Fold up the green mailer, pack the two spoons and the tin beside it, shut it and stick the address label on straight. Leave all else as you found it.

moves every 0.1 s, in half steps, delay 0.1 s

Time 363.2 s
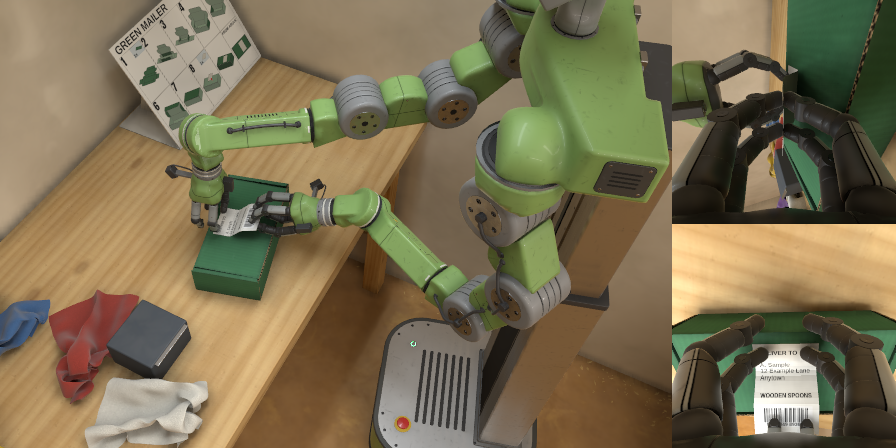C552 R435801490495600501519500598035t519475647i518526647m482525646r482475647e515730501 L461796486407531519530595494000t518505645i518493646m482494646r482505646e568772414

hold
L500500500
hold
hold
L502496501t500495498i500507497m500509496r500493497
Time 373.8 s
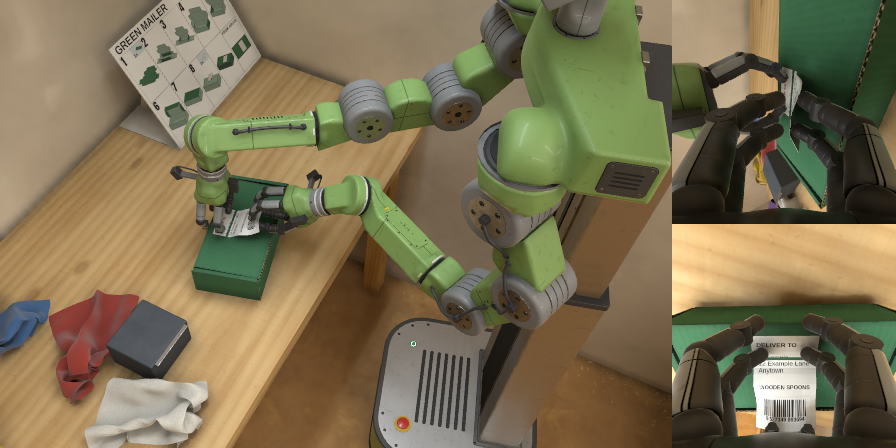C552 R438801489495600501519500598035t519475647i518526647m482525646r482475646e517733502 L462793486415548521548587492010t518519647i518493645m482493646r482516647e567770416

Rm500499502 L524498496i500499499m500499499
L530498495t500500499i500498499m500498499r500501499
L537498493t500501499i500496500m500497500r500499498
L537498491t500503500m500496500r500500498
Rm500503502 L531498492t500508500i500486501m500486501r500505497
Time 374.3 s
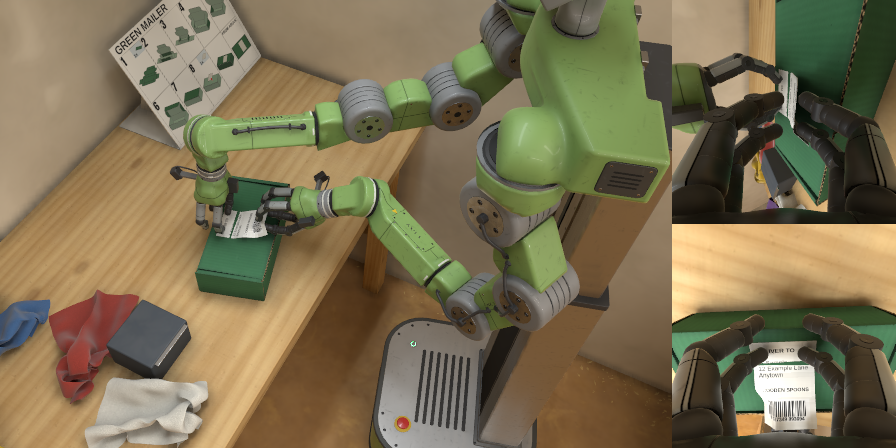C552 R438801489495600501519500598035t519475647i518526647m482522646r482475646e517733502 L465793485415548521548588492013t518521647i518492645m482492645r482522649e569769413

Rm500504502 L518498496i500484501m500484501
Rm500505502 Lt500504500i500486501m500486501
Rm500506502 Lt500499500i500492501r500502500
Rr500498502 Li500496501
Rm500507502 Lt500499500
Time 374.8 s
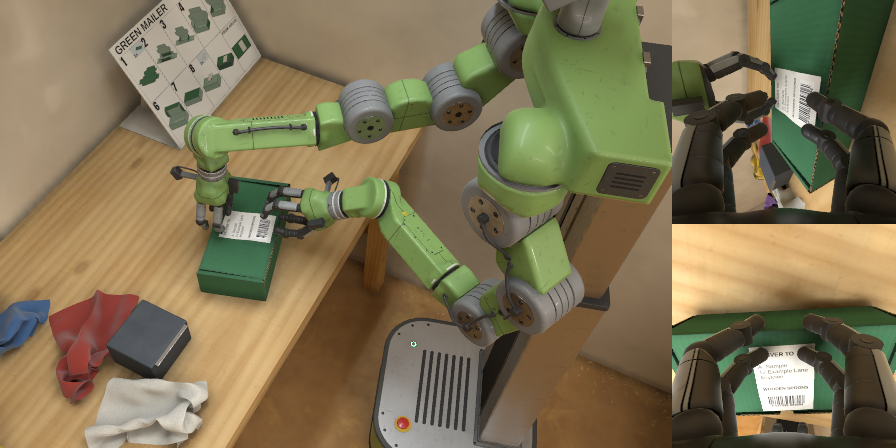C552 R438801489495600501519500598035t519475647i518526647m482522646r482475646e517733502 L471793484415548521548587492037t518528646i518475646m482475646r482527646e571769411

Rm500507502
Rm500508502 L498502501
Rm500508502
Rm500508502
Rm500509502r500496502 L499500502
hold
R505516505 L504498499
R505502505m500510503r500495502 L532490488500496500500
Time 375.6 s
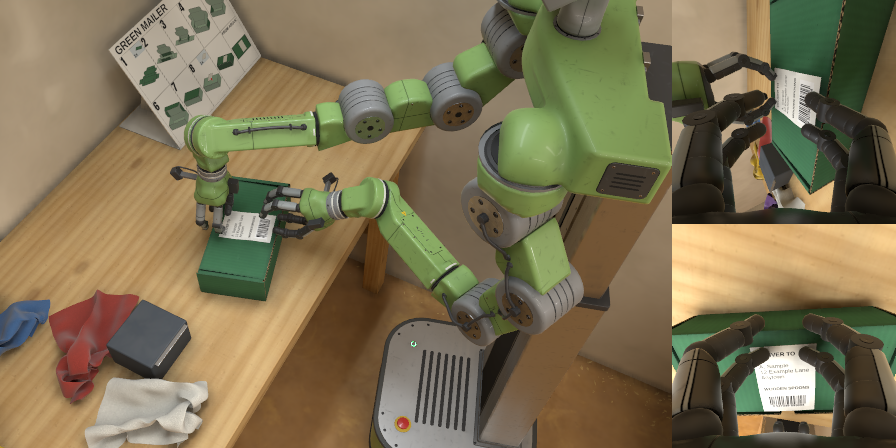C552 R438801489495600500519501598035t519475647i518526647m482523646r482476646e517733502 L470793484415549521548587492038t518527646i518474647m482474646r482527646e571769411

R507488504 L561480473500494500500
R524480496501496498500 L569470448
R543476486501494496500m500502500r500500499 L564466430
R562488483m500495499r500502499 L545470429
R566500486501498498500m500493498r500503499 L527480445
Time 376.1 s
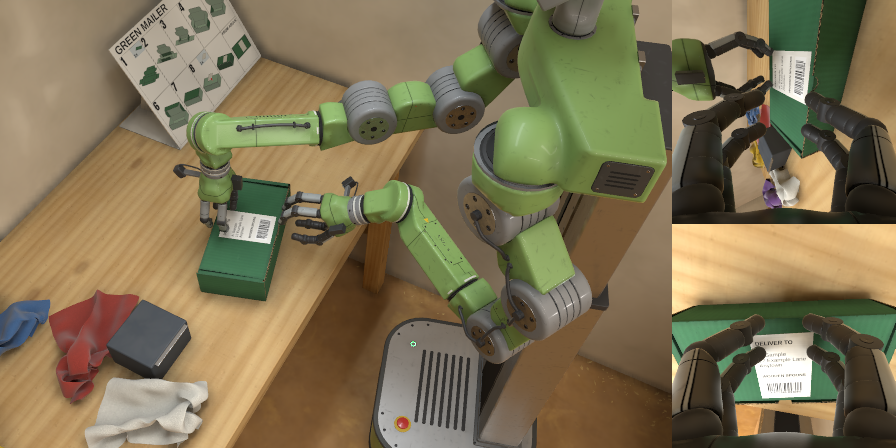C552 R442798488497600501517500599035t519475647i518526647m482532649r482472648e521734501 L482788475415549519549587494038t518527646i518473647m482474646r482527646e578766398

R547516496 L510490470
R520524501 L503498490
R504526501
R500520500
R502514501i500499500
